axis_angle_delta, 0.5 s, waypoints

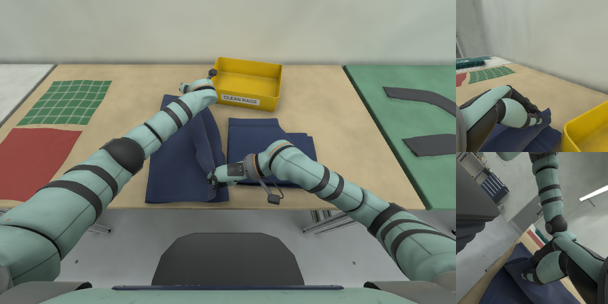R 301 35 70, 0 42 -91, -1 91 42, 0, tips 13 30 105, 18 40 105, 4 42 107. L 709 138 61, 67 -15 -73, -28 -96 -6, 0, tips 14 -34 105, 19 -43 106, 3 -40 105. Base. Head 0 52. Camera 121 -1 528, 54 0 -84, 0 -100 0

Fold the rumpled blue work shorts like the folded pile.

right position: -0.1 -1.1 -3.9; rotation: 1.00 0.00 -0.04 4.6; thumb: 0.5 3.6 -2.0; index: -0.4 -2.3 -1.3; middle: 0.1 -1.4 -0.8
left position: 0.2 -0.6 -2.3; rotation: 0.60 0.24 0.76 3.6; thumb: 0.4 -3.6 -2.0; index: -0.4 2.4 -1.3; middle: 0.2 1.1 -0.7
base: 0.0 0.0 0.0
head: 0.1 -0.2
